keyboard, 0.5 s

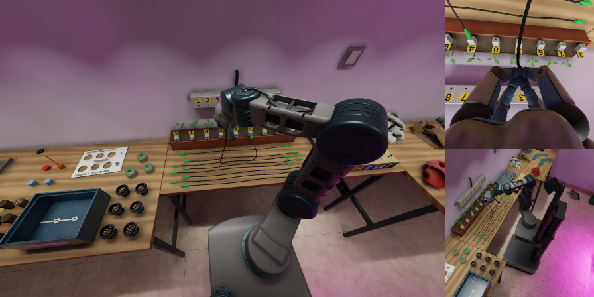R 6 450 544, -12 80 59, -80 -43 42, 0, tips 0 -12 160, 14 0 160, 0 5 157, -10 0 158. Base. Head -8 50. Camera 726, 0 77 64, 100 0 0

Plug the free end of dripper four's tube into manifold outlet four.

> d21 r14 w75 e9 thumb 0 -1 2 index 1 0 3 middle 0 1 4 ring -1 0 3
